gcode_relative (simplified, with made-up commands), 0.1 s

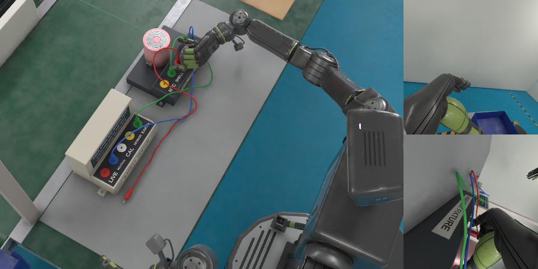R 650 -335 74, 91 27 -32, -28 96 0, 66, tips 15 -14 122, 16 92 128, 6 43 74, -10 40 66, -21 39 59. L 454 441 466, 86 6 -52, 1 -100 -9, 96, tips 15 12 123, 21 -106 124, 4 -106 125, -13 -107 122, -28 -104 102. Base. Camera 216 530 1546, 15 -40 -90, -90 -43 3

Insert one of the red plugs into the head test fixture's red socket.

T1 G91 G1 X0.0 Y0.0 Z0.0 A0.0 B0.0 C0.0 S83.4
T1 M100 (index) 1.0 1.8 -2.2
